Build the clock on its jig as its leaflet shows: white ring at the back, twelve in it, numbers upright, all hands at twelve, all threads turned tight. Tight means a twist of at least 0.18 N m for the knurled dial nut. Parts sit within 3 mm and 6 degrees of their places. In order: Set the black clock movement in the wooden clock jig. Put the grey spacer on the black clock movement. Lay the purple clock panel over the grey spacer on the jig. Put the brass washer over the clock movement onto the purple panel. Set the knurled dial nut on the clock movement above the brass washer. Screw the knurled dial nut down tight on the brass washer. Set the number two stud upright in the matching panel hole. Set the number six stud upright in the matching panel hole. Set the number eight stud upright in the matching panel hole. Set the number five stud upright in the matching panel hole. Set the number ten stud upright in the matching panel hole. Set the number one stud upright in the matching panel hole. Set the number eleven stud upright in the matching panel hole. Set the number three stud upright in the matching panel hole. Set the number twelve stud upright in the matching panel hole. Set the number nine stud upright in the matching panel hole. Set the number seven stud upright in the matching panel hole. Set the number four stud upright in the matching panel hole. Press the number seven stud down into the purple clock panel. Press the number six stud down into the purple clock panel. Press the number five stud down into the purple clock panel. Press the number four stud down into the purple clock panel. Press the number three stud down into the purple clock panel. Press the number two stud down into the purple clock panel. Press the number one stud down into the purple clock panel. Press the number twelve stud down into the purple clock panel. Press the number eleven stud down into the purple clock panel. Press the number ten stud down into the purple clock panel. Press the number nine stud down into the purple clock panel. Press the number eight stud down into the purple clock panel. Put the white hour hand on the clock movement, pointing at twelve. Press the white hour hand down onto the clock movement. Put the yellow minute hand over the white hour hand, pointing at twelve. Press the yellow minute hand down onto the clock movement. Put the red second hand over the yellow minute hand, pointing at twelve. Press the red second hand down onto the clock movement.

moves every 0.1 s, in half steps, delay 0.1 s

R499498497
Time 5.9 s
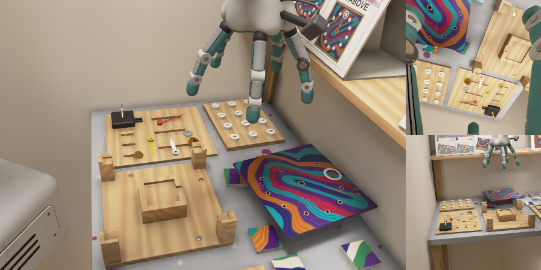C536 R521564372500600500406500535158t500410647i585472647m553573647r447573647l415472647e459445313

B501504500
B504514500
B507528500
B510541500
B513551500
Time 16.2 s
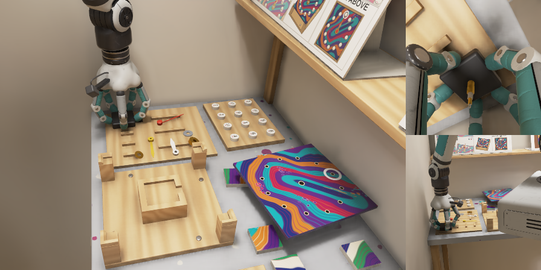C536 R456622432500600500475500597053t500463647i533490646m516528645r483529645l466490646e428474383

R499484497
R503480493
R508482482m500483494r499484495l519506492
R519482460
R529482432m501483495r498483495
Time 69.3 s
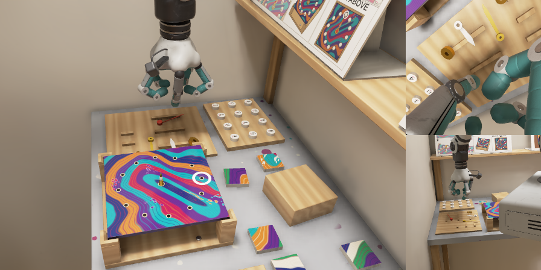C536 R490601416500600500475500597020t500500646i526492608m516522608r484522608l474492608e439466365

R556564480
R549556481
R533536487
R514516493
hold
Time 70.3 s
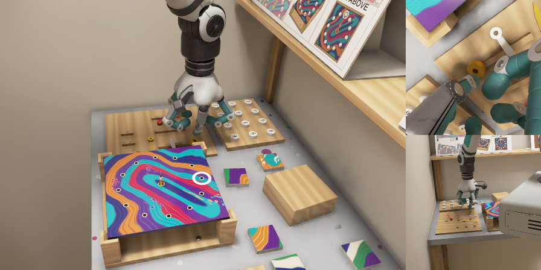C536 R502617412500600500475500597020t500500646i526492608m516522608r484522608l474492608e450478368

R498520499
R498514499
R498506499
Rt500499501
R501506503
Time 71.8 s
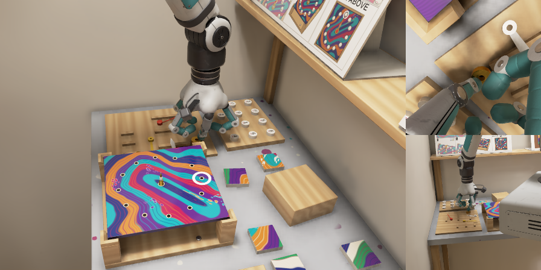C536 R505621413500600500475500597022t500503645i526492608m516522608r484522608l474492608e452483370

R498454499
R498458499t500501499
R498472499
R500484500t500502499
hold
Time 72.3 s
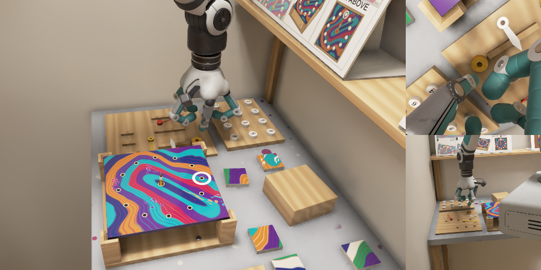C536 R505613413500600500475500597021t500499647i526492608m516522608r484522608l474492608e450478367

R499498497
hold
hold
hold
R498500499
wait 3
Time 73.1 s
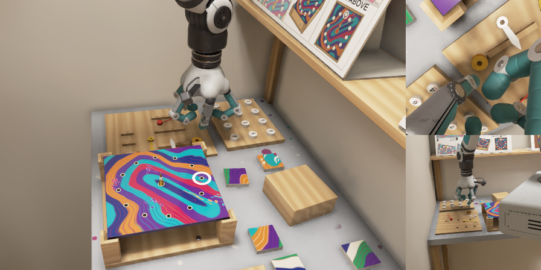C536 R505613413500600500475500597020t500500647i526492608m516522608r484522608l474492608e450478367

R488500492500502500500
R474502485500504500500
R449504476500506500500
R429506469500510500500
R412510461500512500500
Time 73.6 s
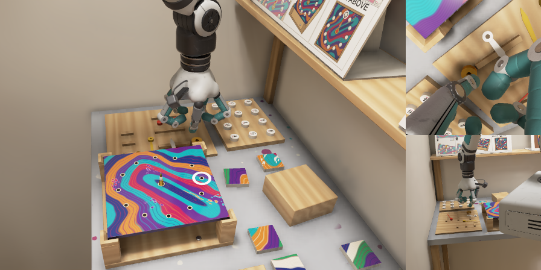C536 R498614410500600500479500598020t500500647i526492608m516522608r484522608l474492608e448475367

R406510456500512500500
R410510457500512500500
R420508463500510500500
R442506473499508502500
R465504481
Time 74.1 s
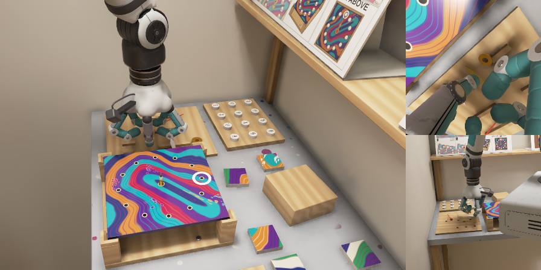C536 R475617399501600500489500599020t500500647i526492608m516522608r484522608l474492608e439466365

R485502491
hold
hold
R498506499500502500500
R496514500
R496520500
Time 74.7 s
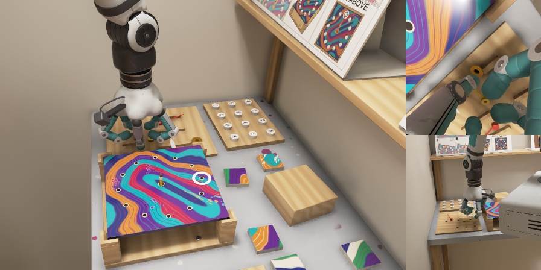C536 R472618398500600500491500600020t500500647i526492608m516522608r484522608l474492608e438465365

R496520500
R498518499
R498514499
R500508500
R500508500
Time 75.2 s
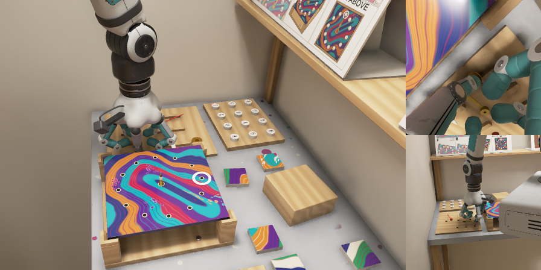C536 R471622398500600500491500600021t500501646i526492608m516522608r484522608l474492608e440468367

R504510502t500498501
R509514504
R507512514t500496502
R501510522
R492510527t500494504
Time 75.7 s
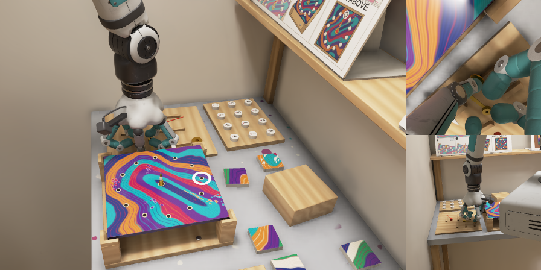C536 R473623399500600500491500600022t500504644i526492608m516522608r484522608l474492608e440469368

R483512527t500495503
R474514519
R467516509
R463514498
R460512492t500496502
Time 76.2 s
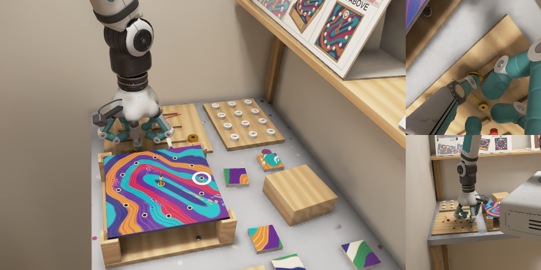C536 R469622404501600500491500600021t500501646i526492608m516522608r484522608l474492608e438469370

R461512488
R462510487t500492504
R462508487
R462508487t500489506
R467508486t500489506
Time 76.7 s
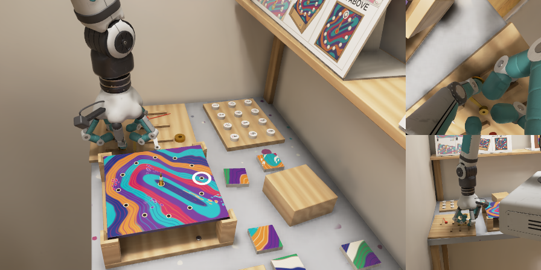C536 R461623403501600500491500600023t500505643i526492608m516522608r484522608l474492608e434467371

R473508487t500488506
R482508491t500488507
R490506493
R493500492t500487507
R493490492t500485507
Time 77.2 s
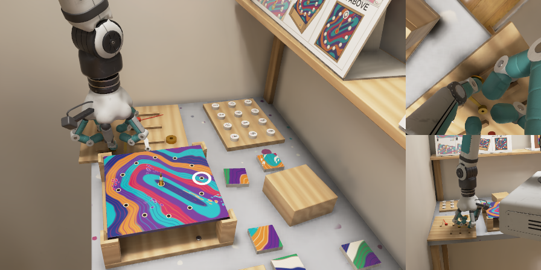C536 R456623402501600500491500600023t500504644i526492608m516522608r484522608l474492608e432466371

R496472494t500485507
R500458496
R499460497t500505498
R499472497t500510496
R501486498t500509496
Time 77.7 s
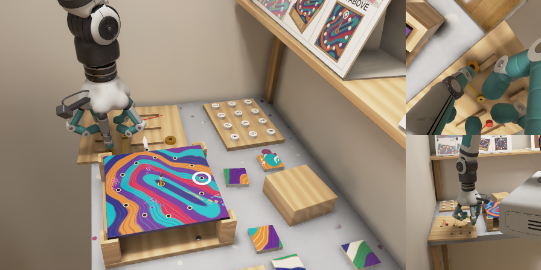C536 R455616401500600500491500600027t500490651i526492608m516522608r484522608l474492608e429461367

Rt500505497
hold
hold
hold
hold
R499488497
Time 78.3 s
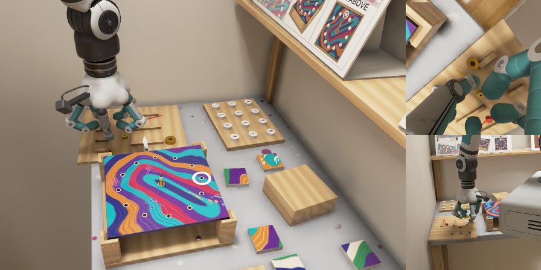C536 R455614401500600500491500600020t500500646i526492608m516522608r484522608l474492608e428460366

R499476497
R499456497
R499444497
R501452498
R500468500
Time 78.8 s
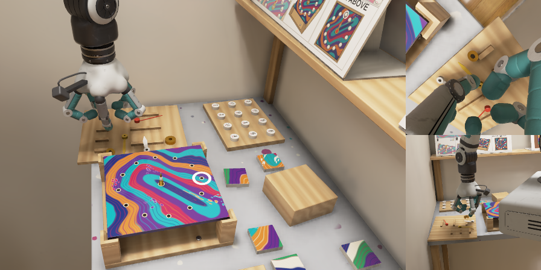C536 R455606401500600500491500600020t500500646i526492608m516522608r484522608l474492608e424455361

R500484500
hold
hold
hold
R501498498502500501500
Rt500496502i502499505m501501504r500501504l498499505
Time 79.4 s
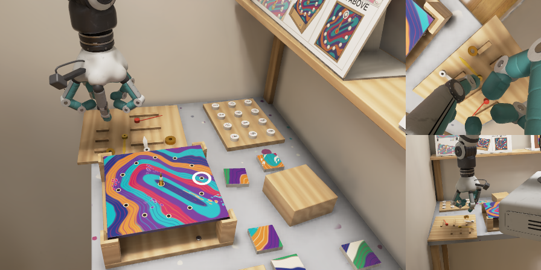C536 R455602402500600500491500600020t500500646i526492608m516522608r484522608l474492608e422453359

Rt500474509i516495524m506508521r495508521l484495524
R499500497t500442509i547485536m520527537r480527537l453485536
Rt500430501i576475518m529540532r471540532l424475518
Rt500443493m530541515r470541515l437479501
Rt500466491i537488488l463488488
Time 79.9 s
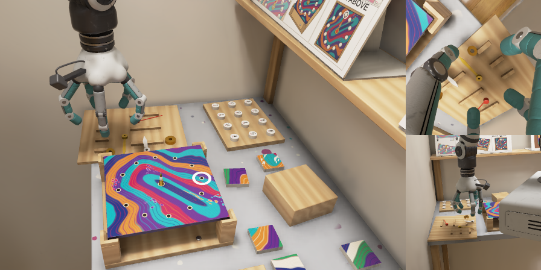C536 R455602402500600500491500600097t500446656i571477646m534546645r466547645l429477645e422453359

Rt500483494i514495491m509512499l486496491
Ri509497492m503504499r497504499l491497492
Rl494498495
Rt500501500r500499500
Rt500509500m498497500r503496500
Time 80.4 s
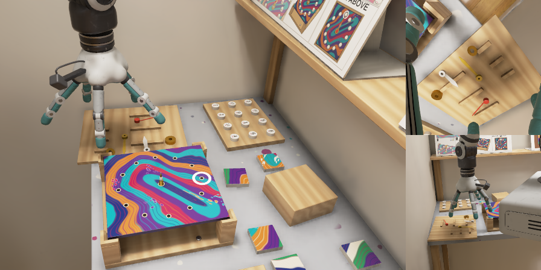C536 R455602402500600500491500600158t500410647i611464631m553573647r447573647l388464630e422453358

R499498497500502500500t500512500m495494500r505493500
R499500497500508500500t500510499i501500500m494492500r506492500
R501502498500512500500t500507500m494492500r506492500
R501504498500516500500t500506500m494492500r506492500
R499504497500520500500t500505500m494492500r506492500
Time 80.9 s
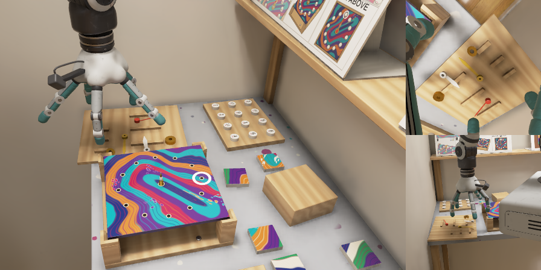C536 R455602402500600500496500600139t500424647i614463628m546564647r454563647l387463629e422453359

R499504497500524500500t500505500m494491500r506491500
R500506496500526500500t500505500m493491500r506491500
R501506498500524500500t500507500m493491500r507491500
R501506498500524500500t500507500m493491500r507491500
R501504498500526500500t500508500m493491500r507491500
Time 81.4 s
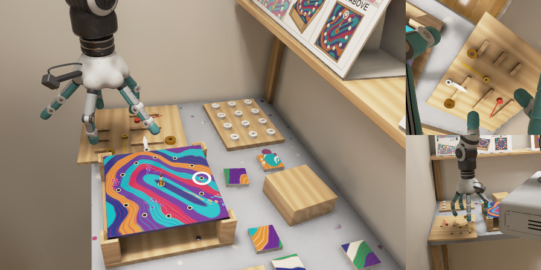C536 R455604401500600500518500598111t500433647i613463629m536551647r464550647l387463629e423454360

R499504497500526500500t500508500m493490500r507491500
R499506497501524498500t500508500m493490500r507491499
R499506497501524498500t500508500m493490496r507490495
R499506497500526500500t500509500m493491492r507490491
R499506497502526501500t500510499m494491488r506491488
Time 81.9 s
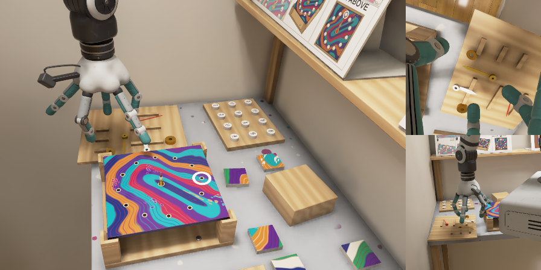C536 R455606401500600500540500591079t500445647i613463629m526536646r475536645l387463629e424455361

R501506498502526501500t500510497m494492490r506492491
R502504496500524500500t500511493m494492494r505492495
R501504498500524500500t500511490m494492498r506492498
R499506497500526500500t500510489m496495499r504495499
R499506497500526500500t500510493m497495500r503495500
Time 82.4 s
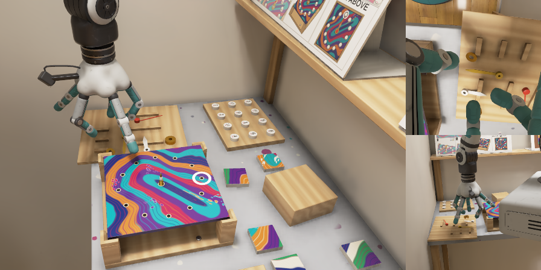C536 R455607401500600500561500579045t500463640i613463629m516522633r484522633l387463629e425456362

R499506497500524500500t500509497m497496500r503496500
R499506497500524500500t500507499
R499506497500526500500t500506499m499498499
R501504498500526500500t500505500
R501504498500524500500t500502499m499498499r501499499
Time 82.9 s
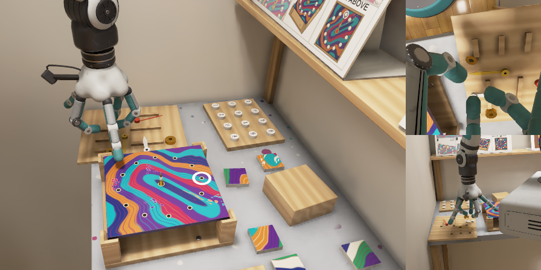C536 R455610401500600500578500562027t500476633i613463629m512517633r488516633l387463629e426457363

R499506497500524500500t500500501m500499500r500500499
R499506497500526500500t500501500m500501500r499501500
R499506497502526501500m500501500r500501500
R499506497502524501500
R500506496500524500500t500501500
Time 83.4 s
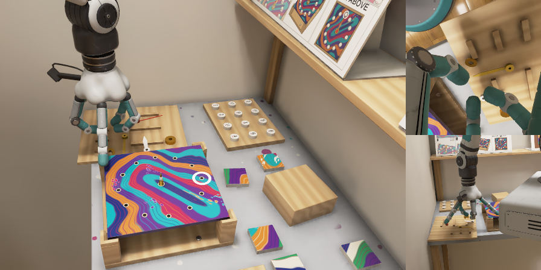C536 R455611401500600500591500542025t500479633i613463629m512516632r488516632l387463629e427458364

R501506498500526500500
R501506498500526500500
R499506497500524500500
R499506497500524500500
R499508497500526500500
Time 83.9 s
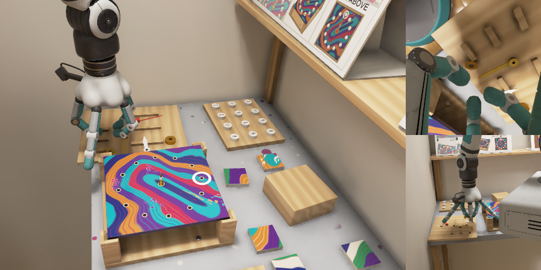C536 R455613401500600500598500520024t500480633i613463629m512517632r489517632l387463629e428459365

R501508498500526500500
R501508498500524500500
R499510497500524500500
R499512497500524500500
R499512497501520498500
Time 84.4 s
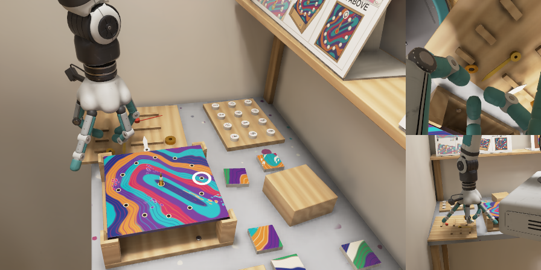C536 R455616401499600500600501496024t500480633i613463629m512517632r489517632l387463629e429461367

R501512498501516498500
R501512498500510500500
R501510498
R499506497500502500500
R499502497
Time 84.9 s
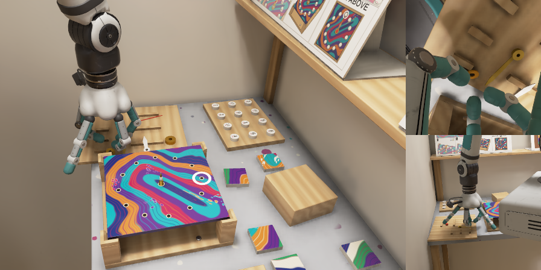C536 R455620401500600500599500484024t500480633i613463629m512517632r489517632l387463629e431463369

hold
hold
R502500496502492501500
R501500494502484501500
R502498490500482500500
